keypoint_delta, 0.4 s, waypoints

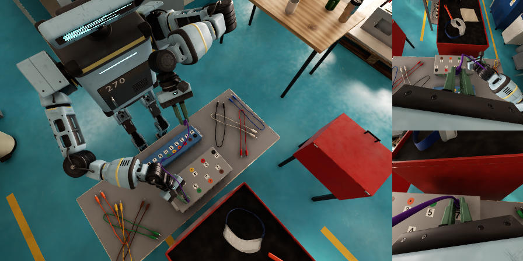R -30 1001 78, 61 67 -43, -57 -2 -82, 12. L -33 667 321, 31 73 -60, -89 0 -46, 11. Base. Camera 1149, 1 92 39, 100 -2 0

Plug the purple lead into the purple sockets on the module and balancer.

R501504499492503493504504511 L461485510530472485509472476 B499500500
